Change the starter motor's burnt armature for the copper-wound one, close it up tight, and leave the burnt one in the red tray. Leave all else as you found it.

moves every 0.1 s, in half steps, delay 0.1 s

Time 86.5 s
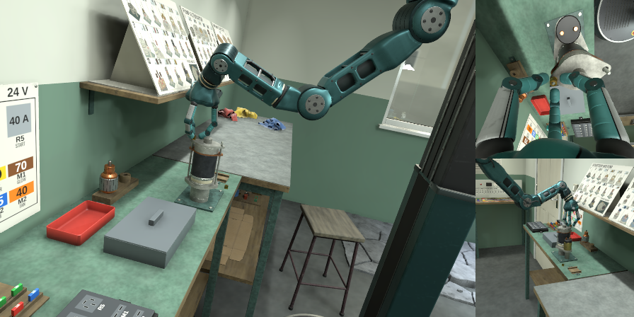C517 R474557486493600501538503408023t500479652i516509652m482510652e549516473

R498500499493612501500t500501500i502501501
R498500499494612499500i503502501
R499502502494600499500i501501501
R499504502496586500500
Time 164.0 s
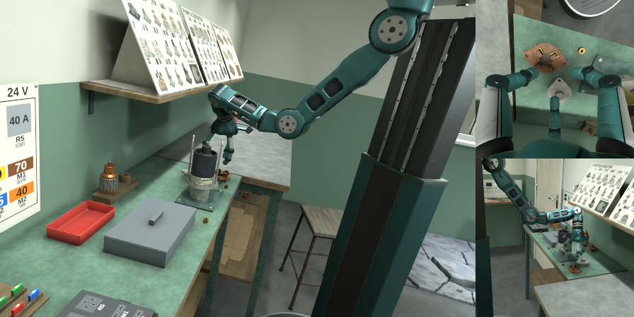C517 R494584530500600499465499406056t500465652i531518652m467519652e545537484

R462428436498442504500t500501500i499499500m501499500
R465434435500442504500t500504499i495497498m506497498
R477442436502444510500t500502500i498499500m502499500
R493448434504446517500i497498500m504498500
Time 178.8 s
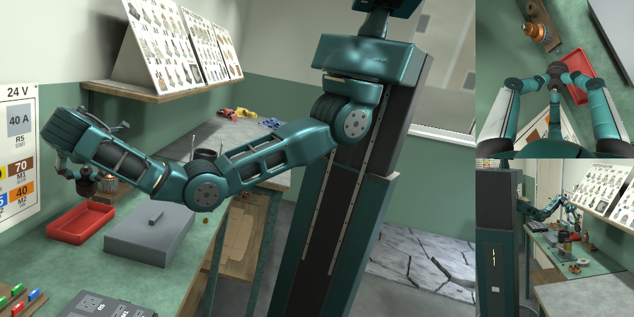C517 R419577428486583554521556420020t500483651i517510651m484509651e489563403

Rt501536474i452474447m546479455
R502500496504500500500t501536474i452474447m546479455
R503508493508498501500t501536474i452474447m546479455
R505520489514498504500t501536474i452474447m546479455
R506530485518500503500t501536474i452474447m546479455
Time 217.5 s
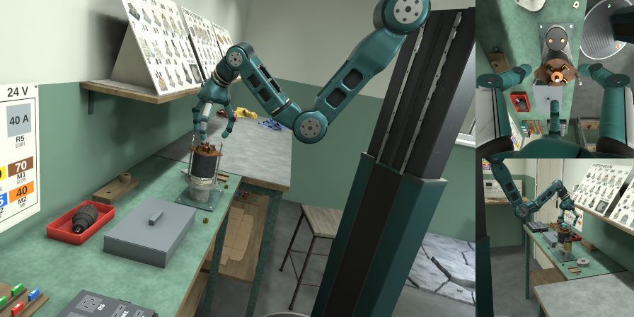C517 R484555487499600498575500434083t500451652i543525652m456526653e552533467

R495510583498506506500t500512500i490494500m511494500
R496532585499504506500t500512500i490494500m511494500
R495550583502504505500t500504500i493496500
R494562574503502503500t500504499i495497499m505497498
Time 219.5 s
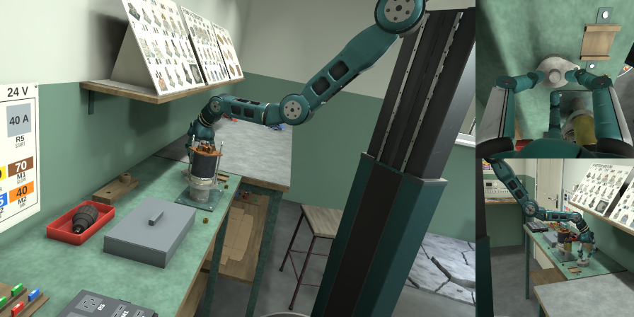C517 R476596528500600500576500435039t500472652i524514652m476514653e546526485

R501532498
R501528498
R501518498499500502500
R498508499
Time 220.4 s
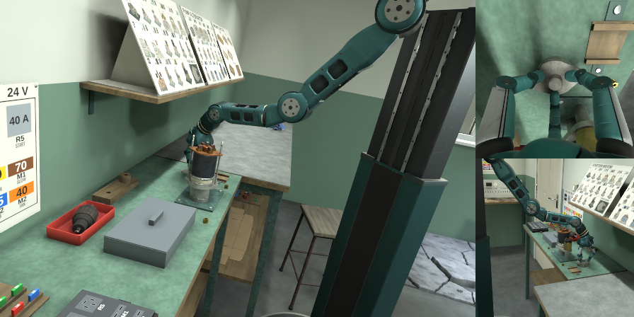C517 R476602528500600500576500435039t500472652i524514652m476514652e544525486

hold
Rt500505500i496498500m504498500
Rt500505500i496498500m504498500
Rt500505500m504498500
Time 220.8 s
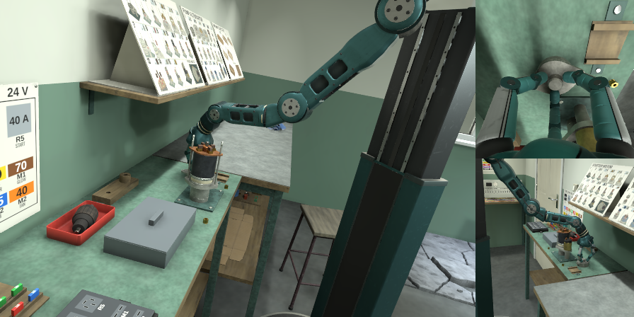C517 R476602528499600500576500435029t500478652i520512652m480512652e544525486

Rt500505500i496498500m504498500
Rt500500501i496498500m504498500
Rt500501500i499499500m501499500
Rt500512494i485491492m515491492
Rt500524486i472484481m528484480
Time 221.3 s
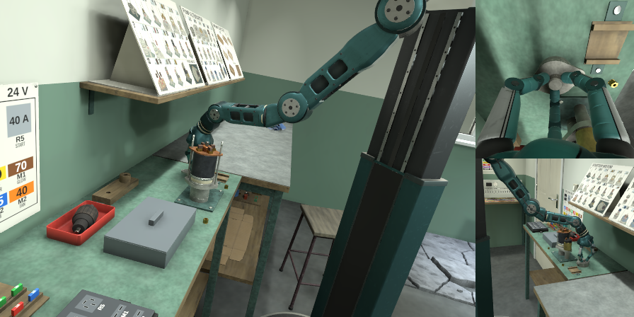C517 R476602528499600500576501435023t500481653i518510653m483510653e544525486

Rt500531480i464479471m536479470
Ri465480472m534480471
R503490499t500529482m534480472
R503476499498502499500
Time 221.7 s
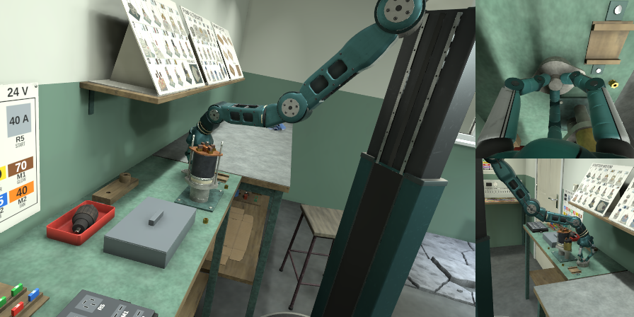C517 R476602528500600500576500435019t500483651i517510651m485509651e545525486

R504452495500506500500m533481473
R510430491500510500500
R520414485500514500500
R527404479500518500500
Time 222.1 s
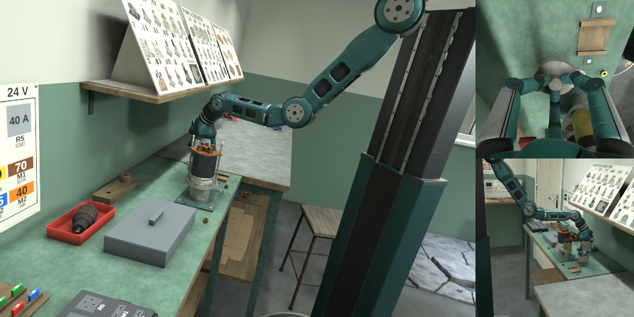C517 R477591527499600500573500431019t500483652i517510651m485509651e548528484

R529402473501516498500
R529402469499512497500
R524406460498510499500
R516412448498510499500
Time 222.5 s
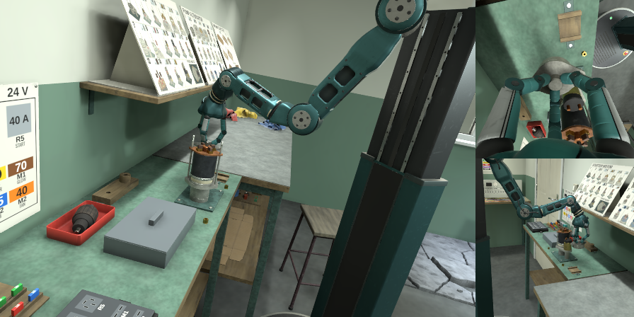C517 R484567519499600500564501423019t500483652i517510651m485509651e552531479

R509420434499508497500
R505426424499506497500
R501434416501506498500
R497444411
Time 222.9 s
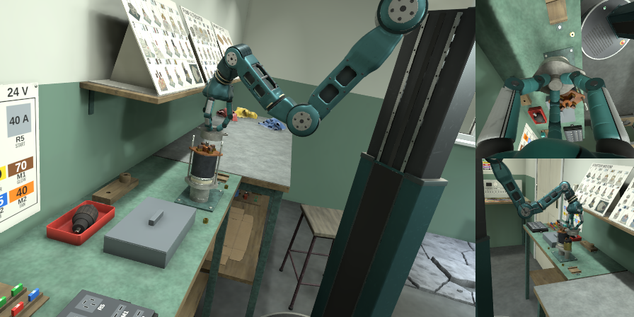C517 R486552504499600500560501420019t500483652i517510651m485509651e549531473

R495462411498504499500
R494478413498506499500
R494494432
R496502455
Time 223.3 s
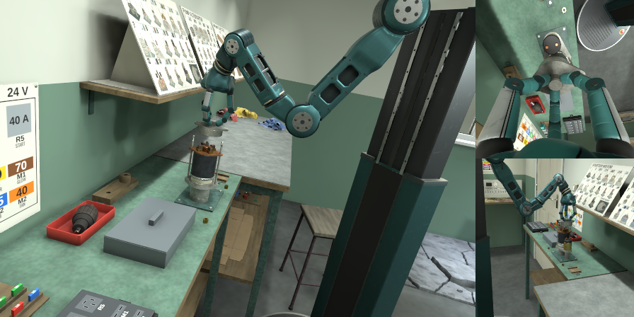C517 R485547486499600500557501418019t500483652i517510651m485509651e547530466

R498504480
R499500493498502499500
hold
hold
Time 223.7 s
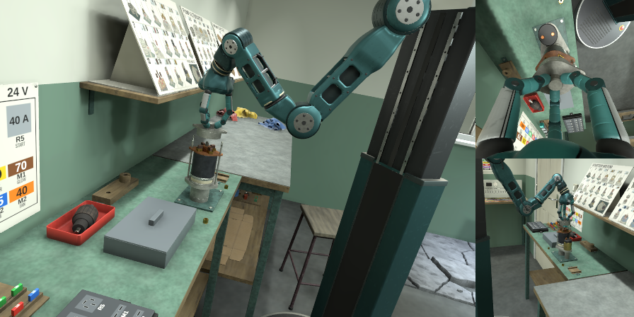C517 R484547483500600500557500418019t500483652i517510651m485509651e546530465

R499506502500498500500
R499514502
R500522500503496499500
R500528500
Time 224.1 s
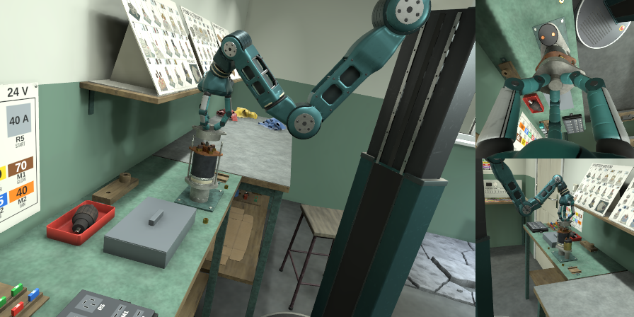C517 R484549484500600500558500418019t500483652i517510651m485509651e547530465

R500530500
R500528500
R500528500
R500524500i466479472
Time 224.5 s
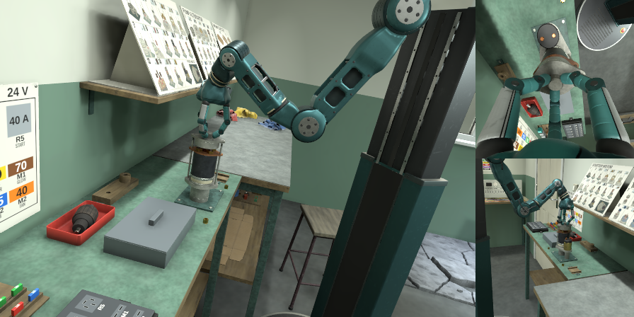C517 R484556484501600501558500419019t500483652i517510651m485509651e550532464

R500518500
R500512500
Ri466479472
Rt500528482i466479471
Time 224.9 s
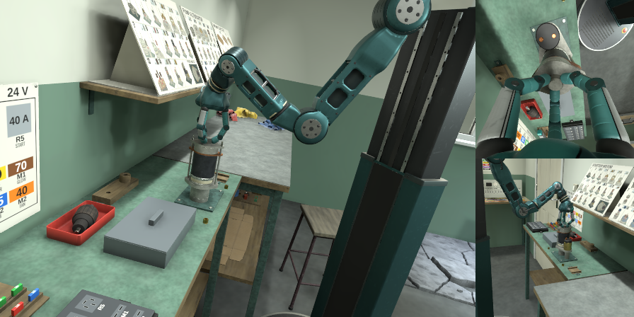C517 R484559484500600501558501419019t500483651i517510651m485509651e552533464

Ri466479472
Ri466479472
R500502500t500522488i473483481m526485482
Rt500508496i490494495m510494495
Rt500499500i500500501m499500500
Rt500499500i501500500
Rt500499500i501501500m499501500
Rt500498500i502501500m499501500
Rt500494500i505503500m495503500
R500504500t500492500i507504500m493504500
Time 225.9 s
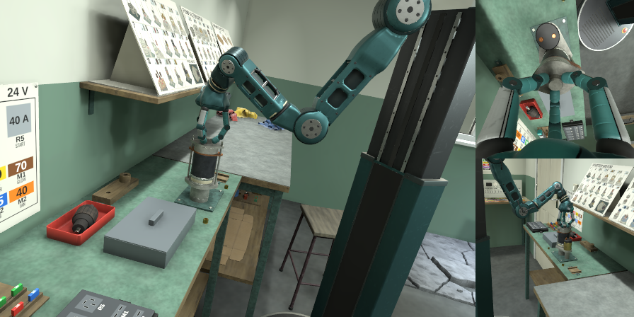C517 R484559484500600501558501419026t500479652i519511652m482510651e552533464

Rt500491501i507504501m492505501
Rt500492501i507504501m493504501
R500502500t500494501m494504501
R499494502t500497501i502501501m497502501
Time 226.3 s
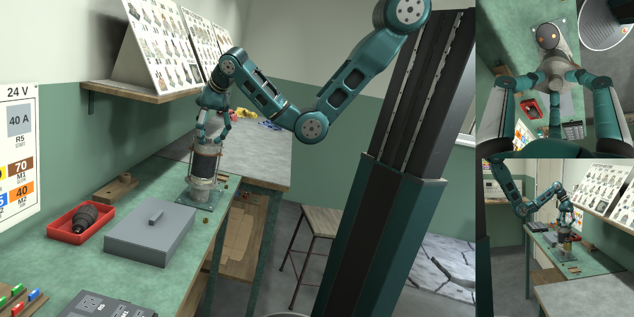C517 R484559484500600501558501419040t500471652i525514652m476514652e552533464

R499482506t500507498i492495497m508495497
R498466521501502503500t500520493i477487490m523487490
R500458541t500529486i466480479m534480479
R507474566501504503500t500498501i502501502m498501502
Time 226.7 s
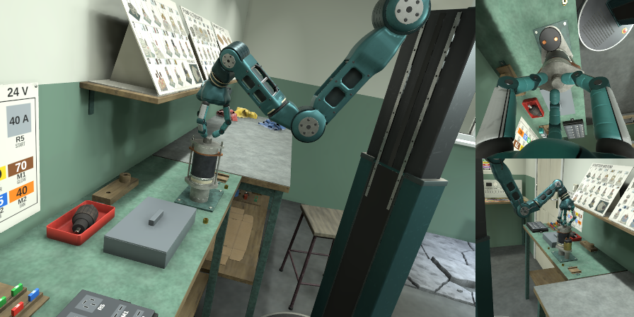C517 R484553488499600501558501418002t500488646i507504644m494504644e549532466

R512500584502506501500t500485507i517510509m483510509
R524530586501506498500i517510509
R535552580500504496500t500492503
R550566567498502495500
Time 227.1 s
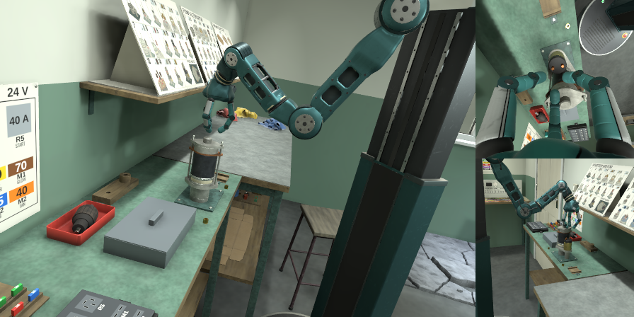C517 R489558506501600501555501416035t500474653i523513652m478513652e553533473

R558572553496500494500
R565576537499498497500
R567582522
R558588512506498502500
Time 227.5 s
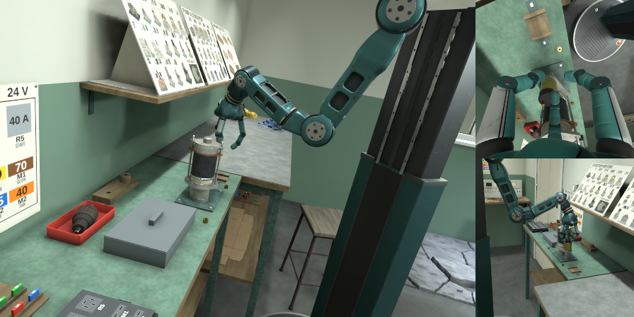C517 R500572514503600499555498417037t500473653i523514653m477513652e562536474

R543594507507500505500
R521596507505500504500
R501592509501498503500
R491572511497496501500
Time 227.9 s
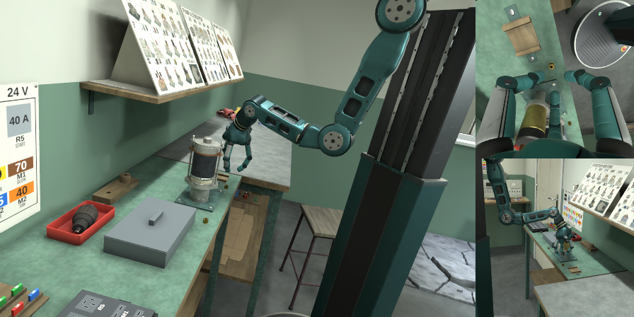C517 R508592516501600502556501417037t500473653i523514653m477513652e574540469

R487546510
R492520503499500502500
R498506499499500502500
hold
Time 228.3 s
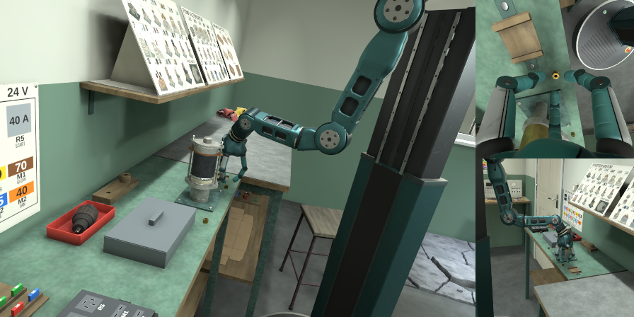C517 R506601518500600500557500418037t500473653i523514653m477513652e573539470

hold
R500506500500506500500t500503500i497498500m502499500
R500516500500510500500t500505500i495497500m504498500
R500526500500512500500t500505500
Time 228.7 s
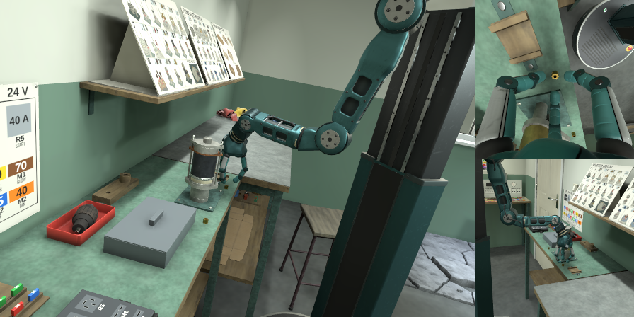C517 R506602517500600500555500416035t500474653i522513653m477513652e573539470

R501530498502512501500t500504499i495497498m505497498
R501526498502508501500t500513495i484491492m516491492
R503516499500504500500t500501500i499500500m501499500
R502508501i503502502
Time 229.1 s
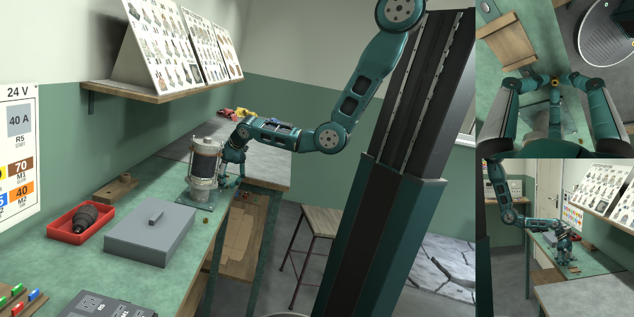C517 R506608517500600501549501413013t500484650i512507649m488507649e572539470

Ri508505504m492504504
Rm496502502
hold
Rt500503500i498499500m502499500
Rt500505500i496498500m504498500
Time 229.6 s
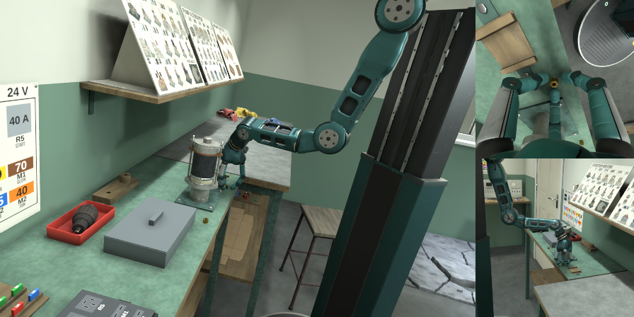C517 R506608517500600500548500412026t500479652i518511652m481511652e572539470

hold
Rt500505500i496498500m504498500
Rt500505500i496497500m504498500
Rt500505500i496497500m504498500
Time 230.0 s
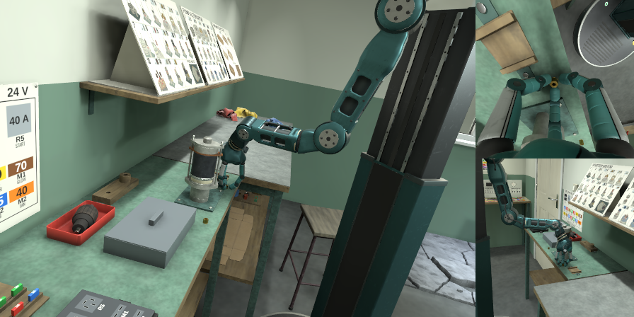C517 R506608517500600500548500412015t500485652i514508653m486508652e572539470

Rt500505500i495497500m504497500
Rt500501500i499499500m501500500
Rt500506497i491495495m509495495
Rt500512492i484491489m516491489
R498500499t500517490i478488485m522488485
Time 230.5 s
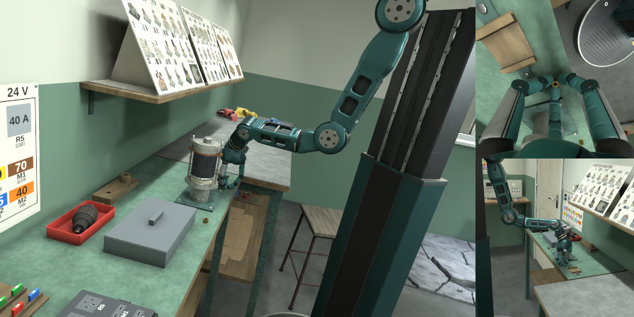C517 R506608517500600500548500412009t500489653i511507653m488507652e572539470

R498494499
R500488500
R500484500m520489487
R500480500
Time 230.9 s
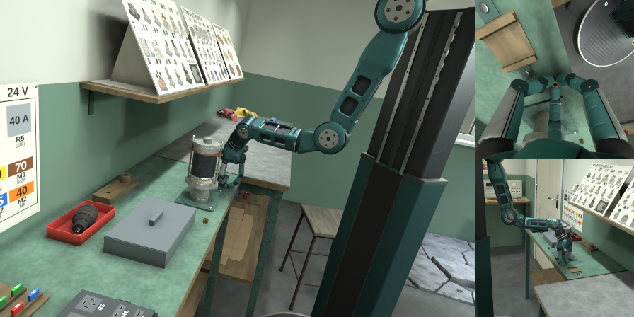C517 R506607517500600500548500412007t500490652i511506652m489506652e572539470

R500482500
R500486500
hold
hold
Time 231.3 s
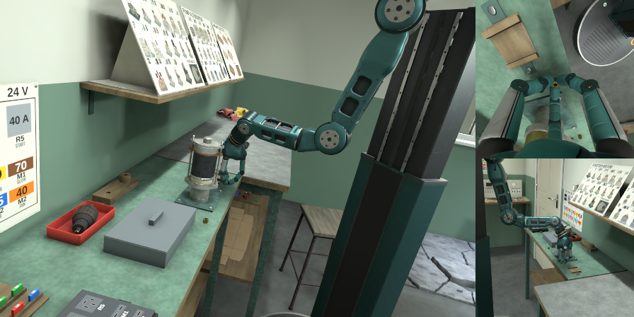C517 R506603517500600500548500412007t500490652i511506652m489506652e572539470

hold
B498500503
B493500513
B485500527
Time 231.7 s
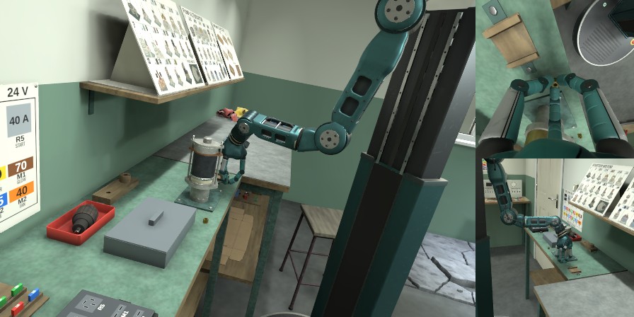C517 R506603517500600500549500413007t500490652i511506652m489506652e572539470

B477499541
B471499553
R504496500 B465498563
B461498570
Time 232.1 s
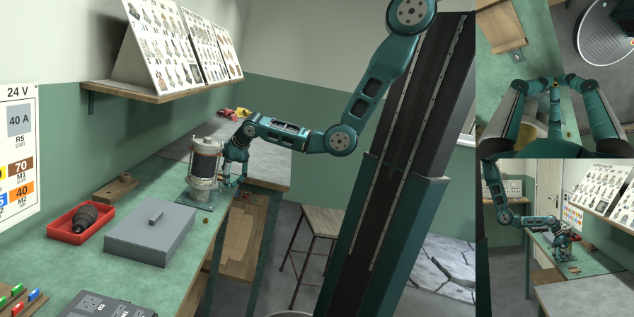C517 R509603509500600500558500418007t500490652i511506652m489506652e580539470

R500500500 B459497574
B458497576
B458497573
B460497569
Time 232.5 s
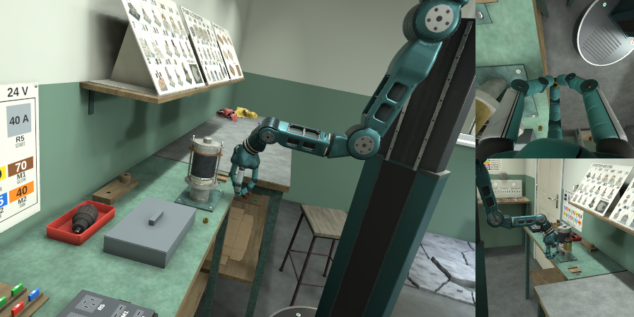C517 R518603495500600500574500433007t500490652i511506652m489506652e596539473

B465498563
B470498553
B476499542
R496502498 B484499529
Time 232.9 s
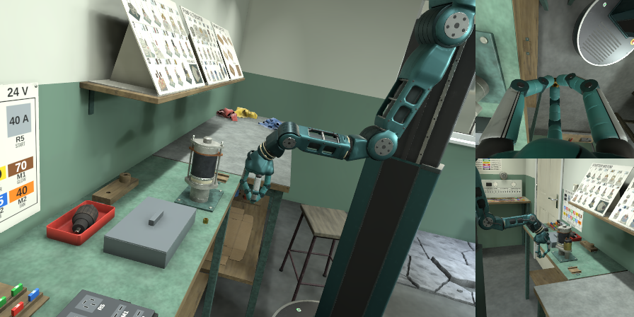C517 R530603485500600500586500450007t500490652i511506652m489506652e611539479

B492499514
R498502499
hold
hold
